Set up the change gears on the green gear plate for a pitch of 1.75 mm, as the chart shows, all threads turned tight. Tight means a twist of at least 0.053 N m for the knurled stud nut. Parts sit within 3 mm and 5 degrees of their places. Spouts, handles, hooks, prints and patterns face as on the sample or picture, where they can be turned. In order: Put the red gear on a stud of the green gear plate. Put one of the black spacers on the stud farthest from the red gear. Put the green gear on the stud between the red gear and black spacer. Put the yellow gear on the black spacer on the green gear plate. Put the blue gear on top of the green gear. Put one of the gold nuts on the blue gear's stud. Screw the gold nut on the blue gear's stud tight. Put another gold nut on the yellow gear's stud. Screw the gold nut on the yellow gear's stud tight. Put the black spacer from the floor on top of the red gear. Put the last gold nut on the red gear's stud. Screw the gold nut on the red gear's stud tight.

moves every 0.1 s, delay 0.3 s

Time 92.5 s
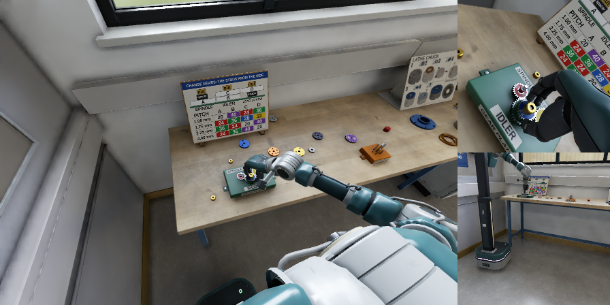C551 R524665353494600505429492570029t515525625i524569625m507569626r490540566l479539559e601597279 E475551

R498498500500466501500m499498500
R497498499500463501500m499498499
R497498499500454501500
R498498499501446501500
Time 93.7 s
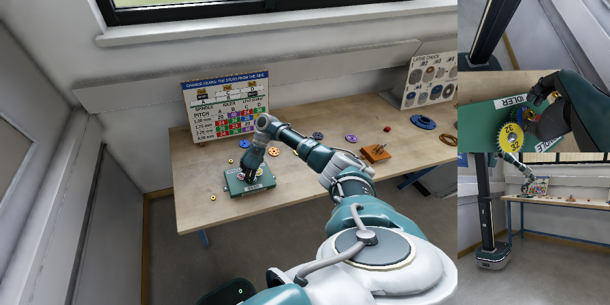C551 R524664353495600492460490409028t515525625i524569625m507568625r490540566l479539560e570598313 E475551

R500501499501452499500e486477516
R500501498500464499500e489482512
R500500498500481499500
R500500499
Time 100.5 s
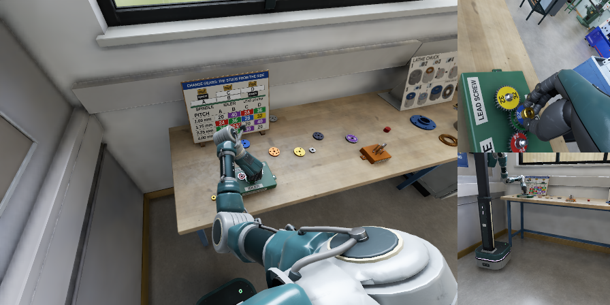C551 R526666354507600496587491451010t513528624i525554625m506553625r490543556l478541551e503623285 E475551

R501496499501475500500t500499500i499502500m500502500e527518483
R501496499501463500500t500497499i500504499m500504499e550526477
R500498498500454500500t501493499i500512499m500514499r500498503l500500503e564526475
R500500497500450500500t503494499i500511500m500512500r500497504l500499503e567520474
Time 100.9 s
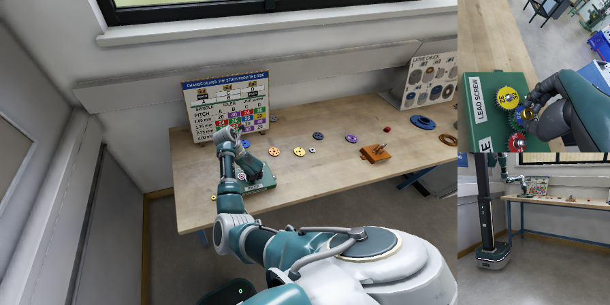C551 R526665354508600496590491458015t512525625i525556626m506555625r490543556l478541551e504624283 E475551

R499500497500449500500t502498500i499508500r500498506l501498506
R499499497500448500500t502503501l500499503
R499499498500449501500t501506500i499501500m501501500
R500499499500449501500r500500502l500500502
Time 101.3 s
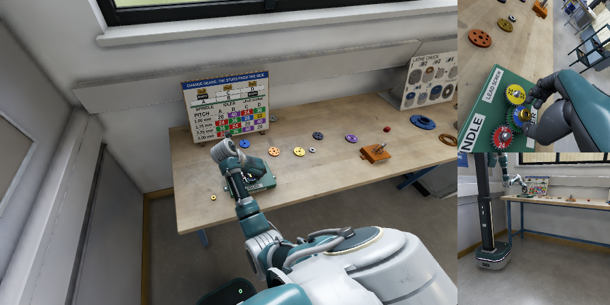C551 R526664354509600502598491518031t513520624i525566625m506566625r490541559l478541553e528634273 E475551

R501500499501449501500t500503500r500500502
R501500499501449501500r500500502
R501500499501449501500r500500502l500500502e575467503
R501501500501449501500
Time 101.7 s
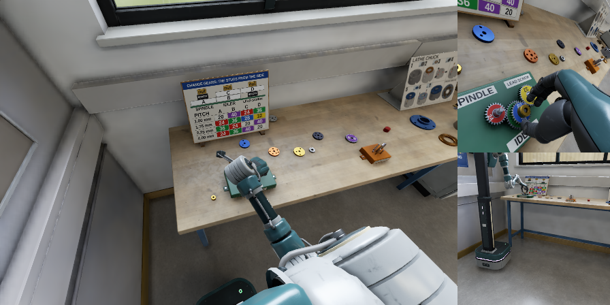C551 R526664354506600506559492580029t515524624i524569625m506568625r490540563l478540556e552635262 E475551

R501501500500450501500
R500501500500453501500l501499501
R499500500500457501500i500499500
R500499501500461501500
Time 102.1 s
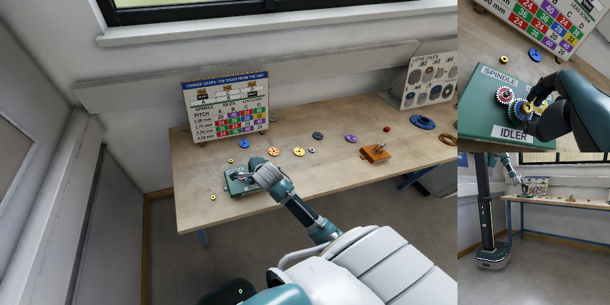C551 R525665354500600508488492599029t515525624i524569625m507569625r490540565l478540559e581623262 E475551

R501499501500466501500
R502499502501473501500
R502498501501485501500m500499501
R500498500
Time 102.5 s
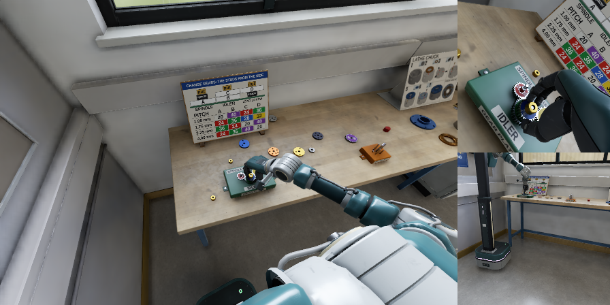C551 R524666353495600505430492571029t515525624i524569625m506569625r490540566l479539560e601599279 E475551

hold
hold
R495498503t500504500i500497500m500498499
R491497507t500505500i500495500
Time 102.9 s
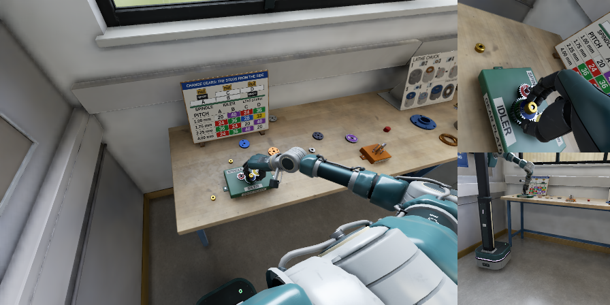C551 R525666353493600505415491552029t515525624i524569625m507569626r490540566l479539560e603590286 E475551

R492497505t500505500i500495500
Rt500502500i500495500
Rt500502499i500495500
R499499499500502500500i500495500
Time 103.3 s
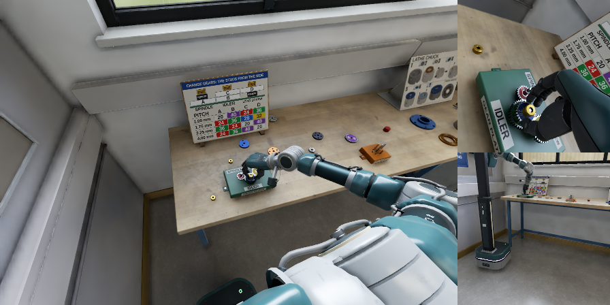C551 R523665355493600505415491552024t515528625i524566625m506567625r490540566l479539560e601591287 E475551

R499500499500511500500i500495500
R499500499500523500500i500495500
R498499498500532500500t500502500i500495500e490537468
R498499498501538500500i500494500
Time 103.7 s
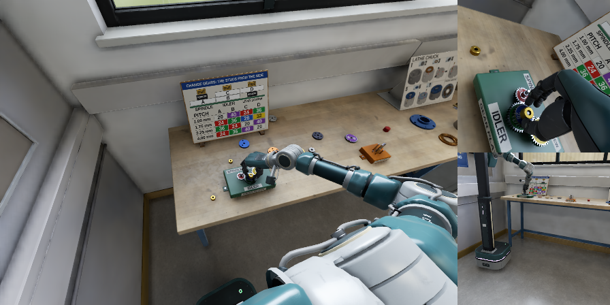C551 R522665356493600504416492553022t515526625i524560625m506567625r490540566l479539560e601592288 E475551

R500499498501543500500t502509498i499497498m500497499l500500499
R500499499501548500500t503517496i498494497m499494498r500500497l500500497
R500500500500551499500t504524493i498491495m499491497l501500497
R499499500500552499500t504522494r500500497
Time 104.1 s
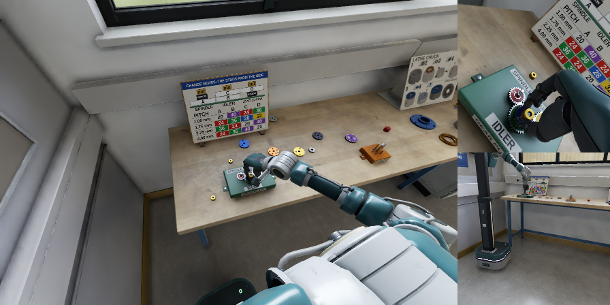C551 R522665356495600507444492583021t513525625i524555626m506567625r490540566l479539560e596605276 E475551

R499498501500552499500i498488495m500494498r500500497l501501497
R499498502500552499500t506521493i497488495e428524504
R498498501500551499500r500500497e437513517
R498498501500551499500r500500497l500500498e451504530
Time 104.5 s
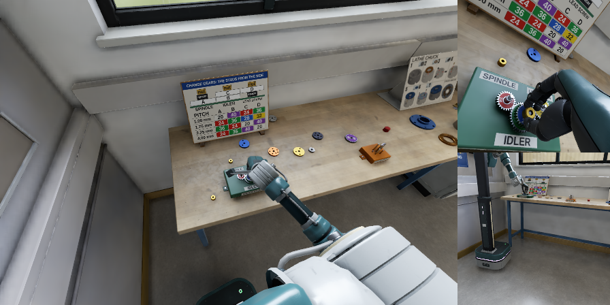C551 R523666356501600508512492599012t512529624i524555625m506559622r490540563l479539557e571628263 E475551

R498498502500551499500t508520494l500500498e453499534
R498497502500551499500
R498496502500551500500t509520494r500501498l500501498
R499496503501552500500e428483526
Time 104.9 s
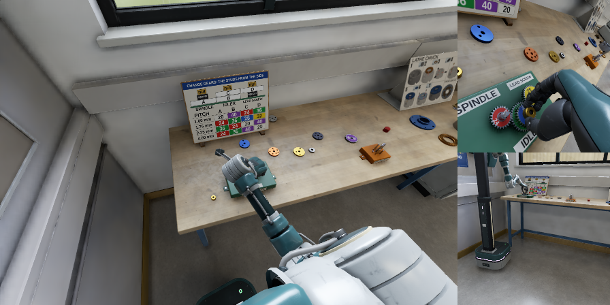C551 R524666356506600505576492564011t510530624i525554625m506559623r490540560l479540554e546635268 E475551

R499496503500549499500e420475524
R498497501499542499500t512520493i497491496m500494497r499501499l500501499e432469526
R497498499500530500500t511520494i496489497m500489496e457473522
R498498499500515500500i496489496m499487495r499501499
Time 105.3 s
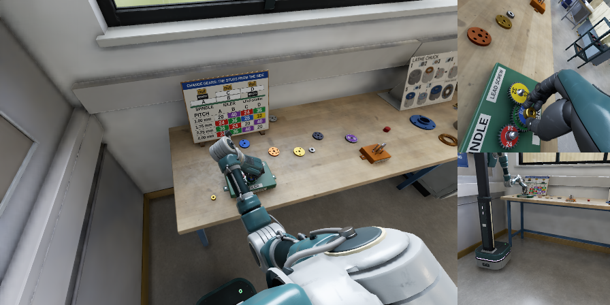C551 R525666356508600500600492494011t509530624i524552624m506560623r490541557l479541552e521632280 E475551

R498498498t507516495m499485494r500502499
hold
hold
R498499496t503510497i499494498m500492497
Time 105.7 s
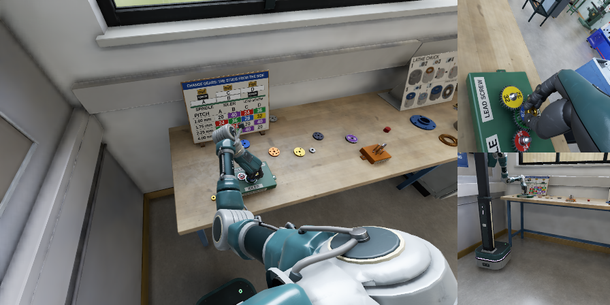C551 R525666356507600496587492452008t514535623i523552625m506563625r490542556l478541551e502622286 E475551

R499499495t500501500i500499500m500499500r500499500
R500499493t500499500i500501500m500501500
R502499492500498500500i499501500m499502500
R501499492500488500500t501500500i500502500m499503500e511511488
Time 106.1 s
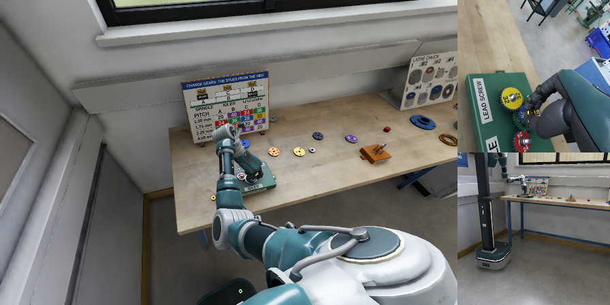C551 R525665356508600496587491452009t514533624i523551625m506562624r490543556l478542551e502622286 E475551

R501498493500475500500t501500499i500502499m500504500e527520481
R501499495499462500500t500496499i500513500m500508500r500499502l500499501e551527476
R501500496499453500500t498496499i500518499m500505500r500498506l500498505e566526474
R500501496499448500500t497496500i500514500m500502501r500499505l500499504e569520473
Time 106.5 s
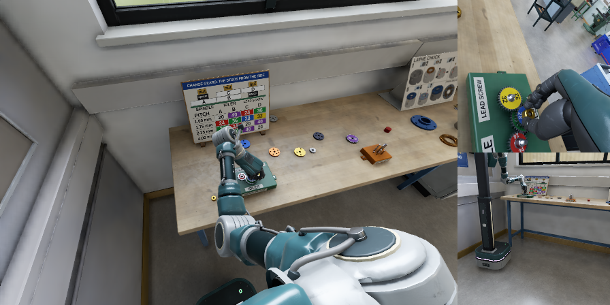C551 R526665354508600498592491462016t516528625i524555626m506565625r490542556l478542551e504624283 E475551

R499501497499447501500t498498500i500504500m500498501l500499503e564512472
R499501497500447500500r500500502l501498503e565505474
R499501498500447500500t500502500r500500502l501499503e571498478
R499502498500447500500t500503500r500500502
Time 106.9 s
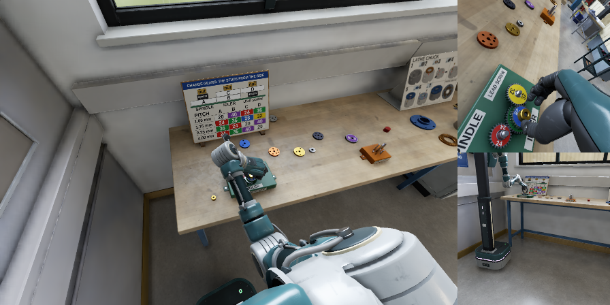C551 R526664354509600503596491528032t515523624i524570625m506570625r490541561l478540555e528634273 E475551

R499503498500449500500r500500502e572482488
R499502497500454500500r500500502l500500502
R500501497500462501500r500500502
R499500498500477501500r500500502
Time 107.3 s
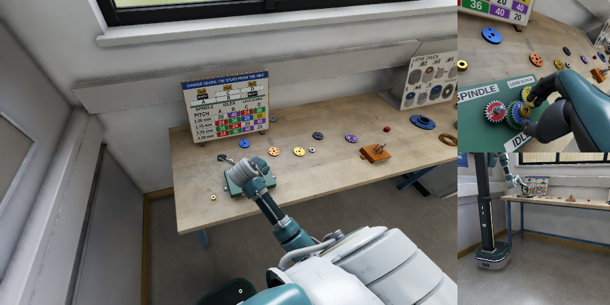C551 R526665354505600508550491586029t515524624i523568625m506568626r490541563l479539558e555634263 E475551

hold
R498500499500498500500
R499500498500499500500
hold
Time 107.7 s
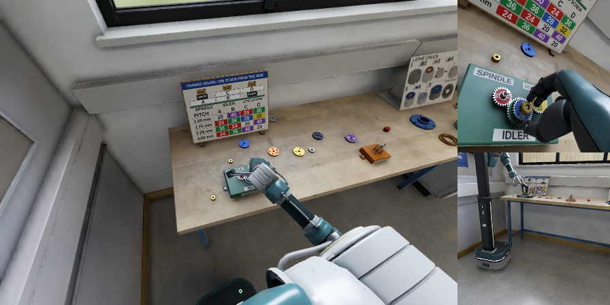C551 R525666354501600509509491599028t515525624i523568625m506568626r490541566l479539559e576626262 E475551

R500499500t500502500i500497500m500497500
R498499503t500504500i500495500m500494500
R497498505t500504500
R497499504t500504500i500495500m501494500
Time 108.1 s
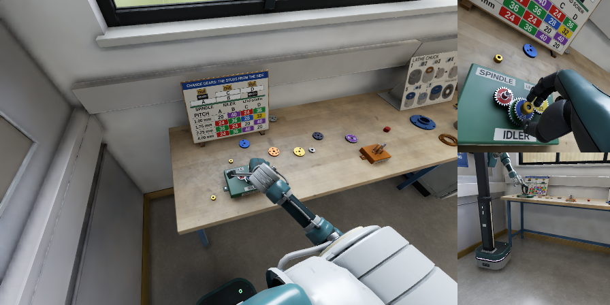C551 R525666354501600509508491599028t515525624i523568625m506568626r490541566l479539560e577625262 E475551

Rt500499500i500495500m501494500
Rt501500500i500495500m500494500
R499499499500502500500i500495500m500494500
R499499499500512500500i500495500m500494500
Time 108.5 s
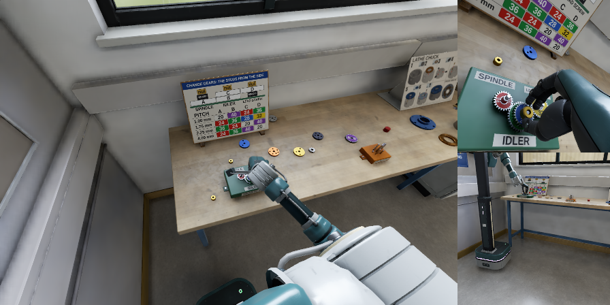C551 R524666356501600509508491599020t514527625i524562625m506561626r490541566l479539560e576626264 E475551

R499500499500523500500i500494500m500494500
R499500499500534500500t501507499i500498499m500498499e454519501
R499500499500543500500t503516496i499496497m499496496r500500498l501501498
R498500499500547499500t504524493i498493496m499493494r500500497
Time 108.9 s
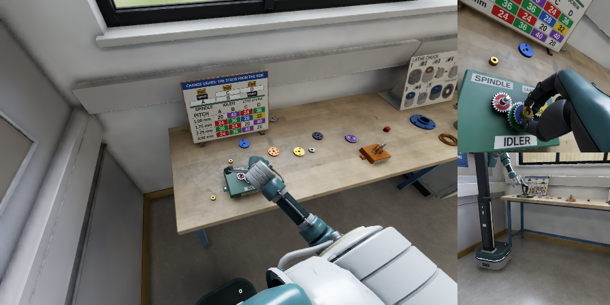C551 R524665356501600508519491598015t514526625i524557626m507554626r490541566l479539560e573627264 E475551

R498499500500547499500t506524493i498492497m499491495l501500497e439508519
R499498501500547499500t509522493i498491497m499490495r500500497l501500497
R499498501500548500500t513521494m499489495r500500497
R498498501500548500500t516520494r500500497l500500498
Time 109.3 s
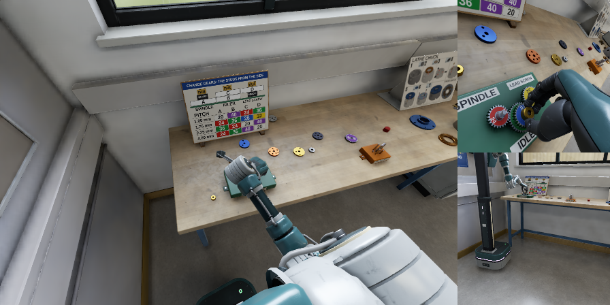C551 R525666356506600506572492569010t509530623i524556625m506554625r490541564l479539558e551635265 E475551

R499497502500547499500t518520494r500500497l500500498e449485531
R499497502500542499500e446481526
R498497502501534500500t522519494i498493497m500488493r500501497l500501498e448479521
R497496503501520500500
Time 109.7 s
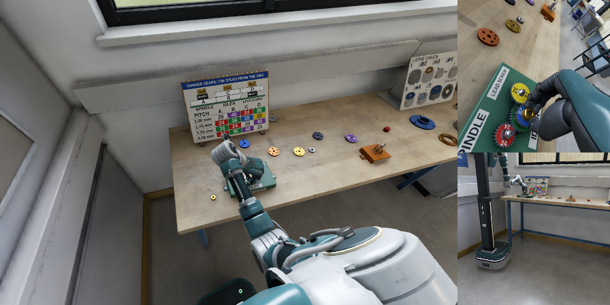C551 R526666356508600500599492508006t504532622i524553624m506554625r490540561l479539555e528634275 E475551

Rt514516496i498493497m499490495l500501498
R499497505501502500500m497490495r499501498
hold
Rt514513496i498493497l500501500
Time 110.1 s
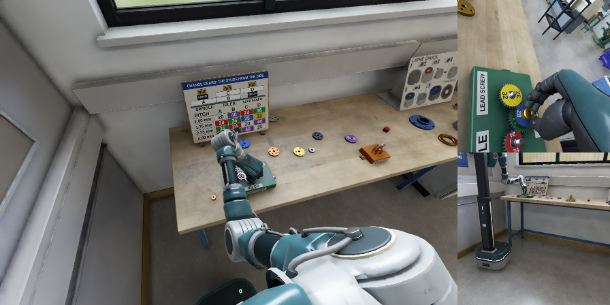C551 R526666355508600496595491469003t503536621i524554624m509554625r491541558l479540552e510628283 E475551

R498496504t514507499i499498499m499495497r500500502l500500501
R498495504t512497502i500507501m499505499r500499506l501499505e495498503
R498494504t510490503i501513501m499512500l500499504
R499494504501498500500t511488503i500513501m500513500l500499503
R501495503501489500500t513490502i500510500m499511500r500500502l500500502e513506495
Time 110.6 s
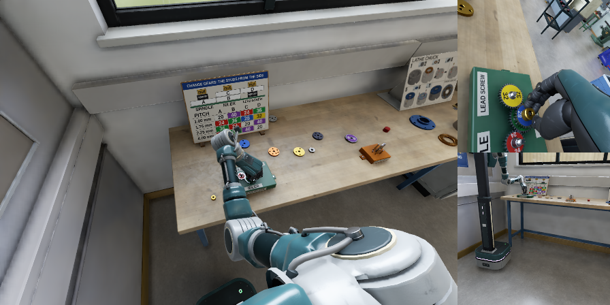C551 R526666355508600496594491468002t501537621i524554624m507555626r490542557l478541552e509627283 E475551

R502498499501477500500t507495501i499504500m500504500r500500502e530514486
R502498497501465500500t503499500r500500502l500500502e547519479
R500499496500457500500t499501500i500499500m500498500r500500502e555518476
R499500497500453500500r500500502l500500502e555514475
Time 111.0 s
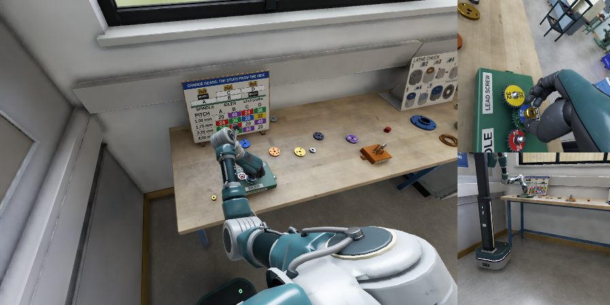C551 R526665356508600498596491474027t513526624i524568625m507569625r490541562l478540556e511628282 E475551

R499501498500453500500l501500501
R500501498500453500500r500499501l501500501e561502478
R501501498501454500500
R501501499501459501500e560491487
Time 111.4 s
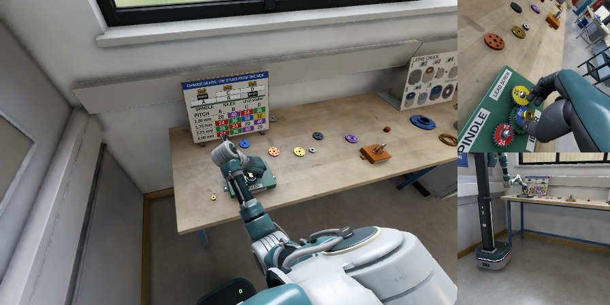C551 R525664356508600503594491532029t516525624i524569625m506569625r490541565l478540558e531635272 E475551

R500501499500466501500
R500500500500480501500
hold
hold
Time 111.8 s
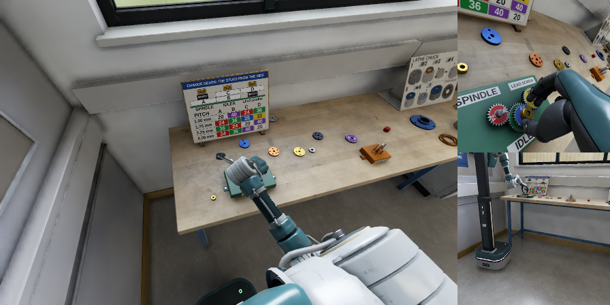C551 R525665356505600507554491583028t515525624i524568625m506568625r490540566l479539559e556634264 E475551

hold
R500499499501500500500
hold
R501500499t500505500i500495500m500495500
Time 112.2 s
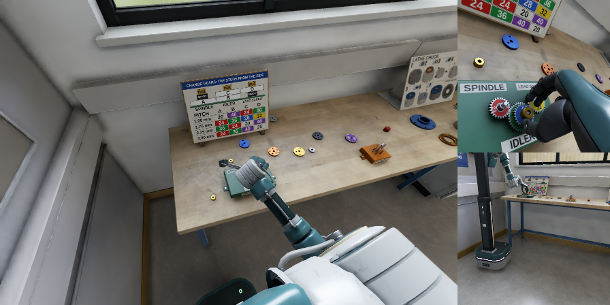C551 R525665356503600508539492592028t515525624i524568625m506568625r490540566l479539559e563632263 E475551

hold
R501501499t499500500i500495500m500495500
Rt500499500i500495500m500495500
Ri500495500m500495500
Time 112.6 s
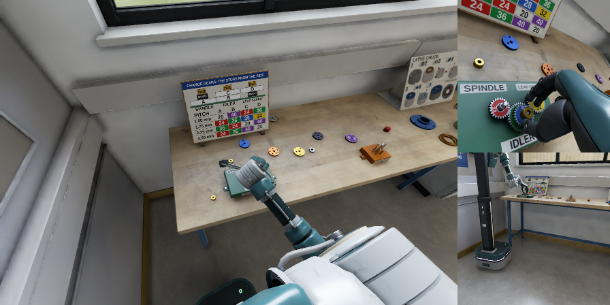C551 R525665356503600508539491592027t515525624i524567625m506567625r490540566l479539559e563632263 E475551

Ri500495500m500495500
Ri500495500m500495500
Ri500495500m500495500
R499499499500507500500i500495500m500495500
